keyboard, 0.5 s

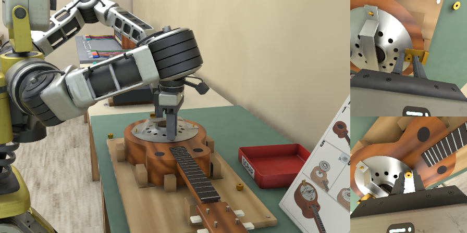R -8 392 1050, 0 100 0, -17 0 -99, 23. L -49 387 1213, 0 100 0, -14 0 99, 23. Base. Camera 485, 0 31 95, 100 0 0

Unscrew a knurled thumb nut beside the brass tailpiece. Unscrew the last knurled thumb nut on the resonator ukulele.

R> e14 x23 L> e14 x23
